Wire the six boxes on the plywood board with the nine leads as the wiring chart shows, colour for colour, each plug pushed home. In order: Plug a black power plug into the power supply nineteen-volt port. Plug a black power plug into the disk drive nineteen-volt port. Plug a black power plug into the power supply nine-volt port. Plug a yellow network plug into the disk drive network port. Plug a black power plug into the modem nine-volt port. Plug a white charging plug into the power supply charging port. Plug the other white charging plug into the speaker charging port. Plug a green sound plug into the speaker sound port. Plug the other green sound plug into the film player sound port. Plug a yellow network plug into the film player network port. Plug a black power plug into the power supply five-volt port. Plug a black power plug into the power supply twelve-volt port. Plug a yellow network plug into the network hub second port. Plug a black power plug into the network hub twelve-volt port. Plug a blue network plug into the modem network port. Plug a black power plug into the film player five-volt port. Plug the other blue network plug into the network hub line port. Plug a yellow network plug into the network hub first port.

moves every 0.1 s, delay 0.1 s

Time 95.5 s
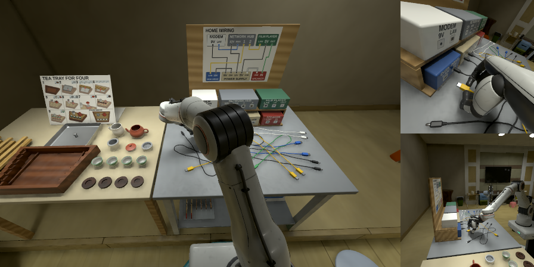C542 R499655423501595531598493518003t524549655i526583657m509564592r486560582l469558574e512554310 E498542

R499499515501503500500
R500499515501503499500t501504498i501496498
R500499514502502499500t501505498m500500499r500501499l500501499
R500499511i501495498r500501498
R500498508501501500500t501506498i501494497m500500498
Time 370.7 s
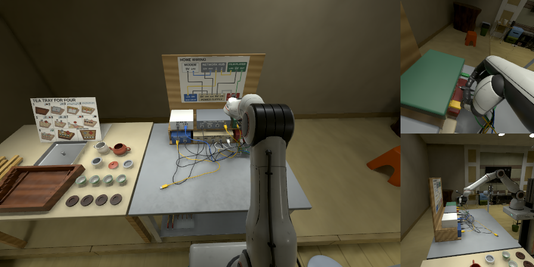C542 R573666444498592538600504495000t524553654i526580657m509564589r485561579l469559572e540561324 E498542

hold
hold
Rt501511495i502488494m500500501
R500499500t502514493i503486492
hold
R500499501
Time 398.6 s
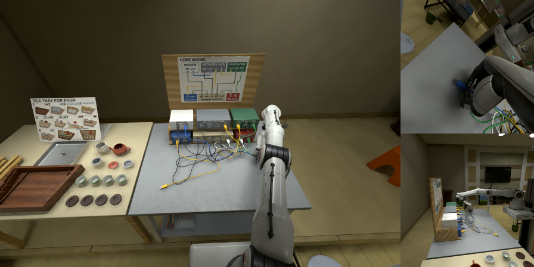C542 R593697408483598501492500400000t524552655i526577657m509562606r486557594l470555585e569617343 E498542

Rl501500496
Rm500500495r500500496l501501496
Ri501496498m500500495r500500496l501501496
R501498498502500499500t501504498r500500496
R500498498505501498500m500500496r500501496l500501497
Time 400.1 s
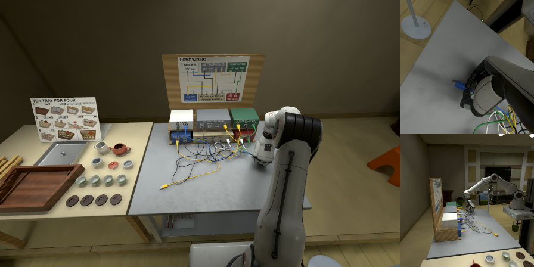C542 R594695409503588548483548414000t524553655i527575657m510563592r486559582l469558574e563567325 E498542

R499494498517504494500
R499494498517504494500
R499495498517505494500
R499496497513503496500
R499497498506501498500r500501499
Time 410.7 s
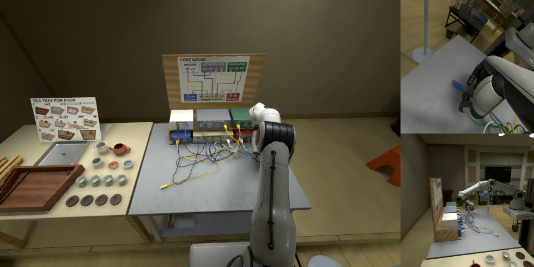C542 R593691404508599507506507400011t524544655i525590656m509562605r486557594l470556584e559587339 E498542

R510506497501518495500
R508507498500517495500
R506509499500517496500i500499500
R504510499501515496500
R502510499501509497500
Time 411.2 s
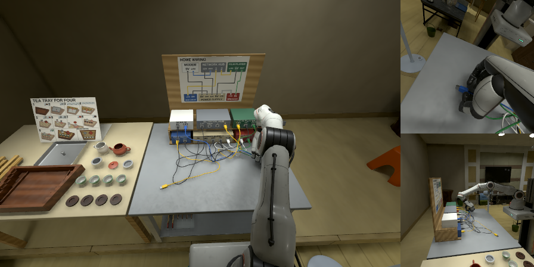C542 R597695404518598503474508404011t524544655i525590657m509562605r486557594l470556584e563595341 E498542

R500509499
R500505499
hold
hold
hold
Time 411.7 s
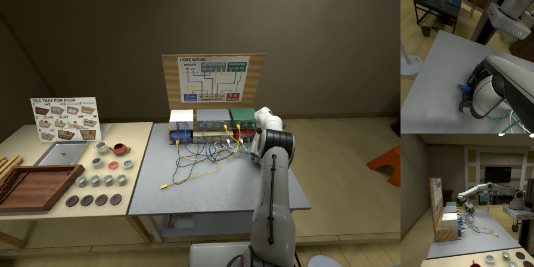C542 R598698404519598503472509404011t524544655i525590657m509562605r486557594l470556584e563597342 E498542

hold
Rt500505500i500495500
hold
Ri501495500
Rt500502500i501495500
Rt500502500i501495500
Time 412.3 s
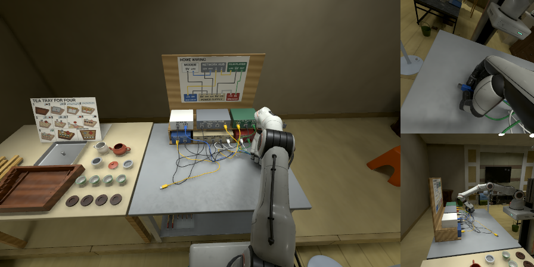C542 R598698404519598504472509404003t524548655i526584657m509562605r486558594l470556584e563596341 E498542

Rt500503500i500495500
Rt500499500i500499500
Rt500502498i500497498m500500499r500500499
Rt501505497i501494497m500500496r500500496l500500497
Rm500500495l501501496
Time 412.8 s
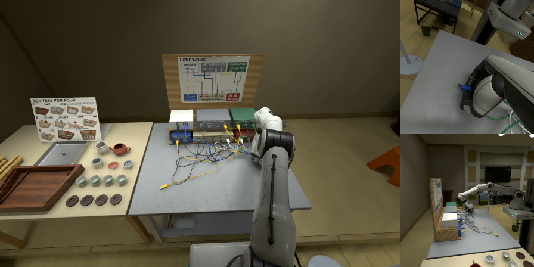C542 R598698404519598504472509404001t524549654i526581657m509562604r486558593l470556584e563596341 E498542

Rt501505498m500500495r500500496
Rm500500495r500500496l501501496
Rm500500496r500500496
Ri501495498m500500496r500501496l500501497
Rm500500496r500501496l500501497
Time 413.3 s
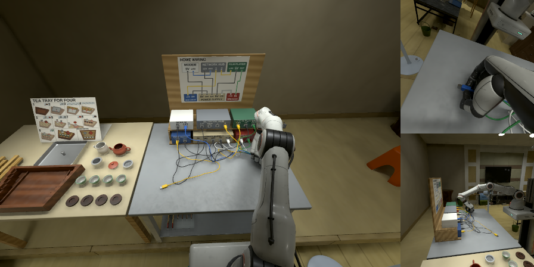C542 R598698404519598504472509404000t524550654i526580656m509562596r486557586l470557578e563597341 E498542

R500496498t501507497i501494497m500500496r500501496l500501497
R500489495t501508497i501493497m500500496r499501496l500501497
R499481493499497500500m500501497r499501497l500501497
R499474490498492499500m500501497r499502498
R497470488498488498500
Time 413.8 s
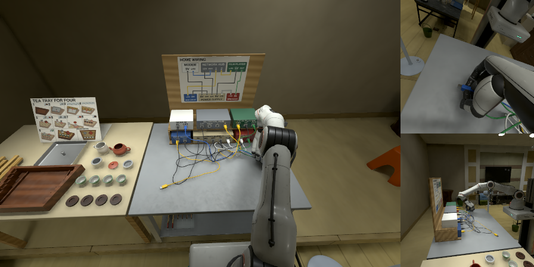C542 R597691401519598504478508403000t524550654i526579656m509563590r486559581l469559573e562589339 E498542

R496467487498485497500m500501499r500502499
R493467486497484497500
R491468485496485497500
R489468484497484496500
R487468484497484496500
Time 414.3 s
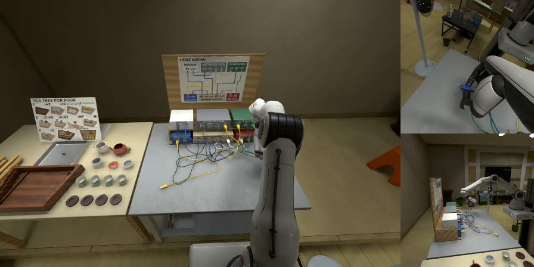C542 R595676395522597507504506400000t524550654i526579656m509564589r486561580l469559572e556573332 E498542

R485470484497485496500
R485470484497485496500
R486471483498485497500
R486472484498485497500
R488477487498487497500
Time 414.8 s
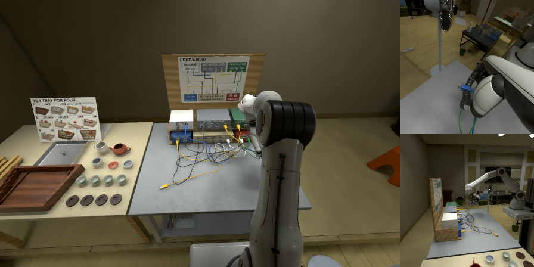C542 R588660387526596512534503406000t524550654i526579656m509564589r486561580l469559572e547555318 E498542

R491482490499491497500
R495488493499495498500
R498494496
hold
hold
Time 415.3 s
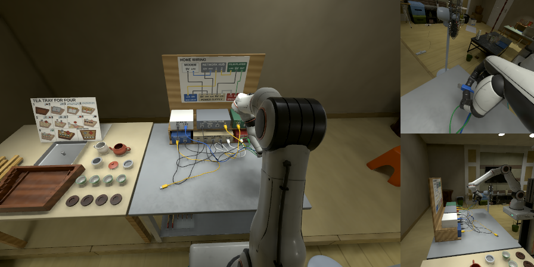C542 R585653383528595514545500411000t525550654i526579656m509564589r486561580l469559572e542548309 E498542

hold
hold
R500500498501499501500
R502503498507500504500
R505506497513501508500
R507507496516501510500
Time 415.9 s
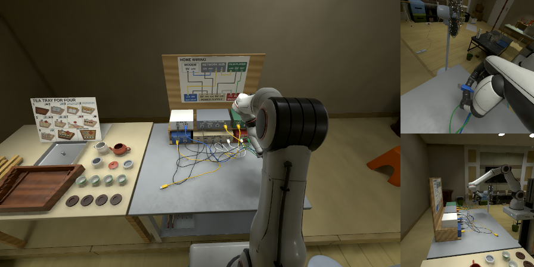C542 R585655383524595520545507411000t525550654i526579656m509564589r486561580l469559572e544546305 E498542

R507508496516501510500
R506508496517501510500
R506508496517500510500
R506508495517500510500
R506509495517500510500
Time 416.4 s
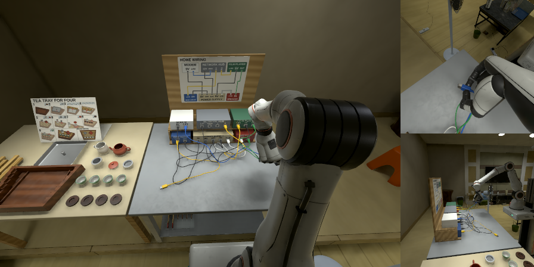C542 R587659384510589545540537416000t525550654i526579656m509564589r486561580l469559572e546540293 E498542

R506509496516500510500
R506509496516500510500
R506510496517500509500
R505510496517500508500
R505509496515500508500
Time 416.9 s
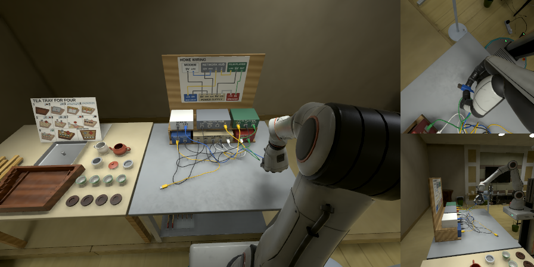C542 R589664384496572569529567432000t525550654i526579656m509564589r486561580l469559572e548537283 E498542

R505508497514500507500
R505508497513500506500
R505507497511500505500
R504506497510499504500
R503506497509499504500
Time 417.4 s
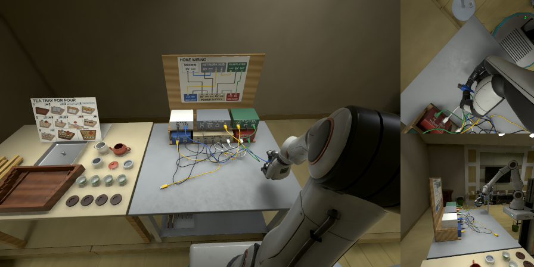C542 R591668385489551585519585451000t524550654i526579656m509564589r486561580l469559572e550536280 E498542

R503507497509500504500
R503507498509500504500
R503507498509500504500
R503506498510500504500
R503508498511499504500
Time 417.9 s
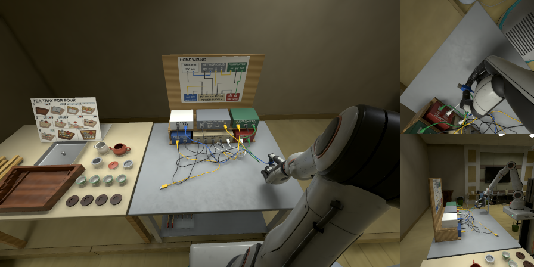C542 R592671385485535592512593466000t524550654i526579656m509564589r486561580l469559572e555538283 E498542

R503510498513499505500
R504511499514500506500
R504512499516500506500
R504510499515500505500
hold
